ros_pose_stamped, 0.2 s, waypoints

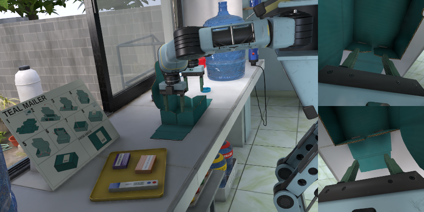R 531 -154 87, 0 1 -100, 100 -1 0, 70. L 537 134 80, 1 1 -100, -100 4 -1, 64. Base. Camera 62 1327 524, 40 -86 -31, -92 -38 -11
right_pose: {position: {x: 0.5310, y: -0.1544, z: 0.0868}, orientation: {x: -0.709, y: -0.705, z: -0.003, w: 0.005}}
right_gripper: {position: 0.0700}
left_pose: {position: {x: 0.5366, y: 0.1337, z: 0.0798}, orientation: {x: -0.694, y: 0.720, z: 0.000, w: 0.007}}
left_gripper: {position: 0.0640}
base: {forward: 0.0000, left: 0.0000, turn_left: 0.000}

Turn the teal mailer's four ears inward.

right_pose: {position: {x: 0.5320, y: -0.1698, z: 0.0819}, orientation: {x: -0.784, y: -0.620, z: -0.004, w: 0.002}}
right_gripper: {position: 0.0560}
left_pose: {position: {x: 0.5364, y: 0.1345, z: 0.0712}, orientation: {x: -0.693, y: 0.721, z: 0.004, w: 0.002}}
left_gripper: {position: 0.0646}
base: {forward: 0.0007, left: 0.0008, turn_left: 0.000}
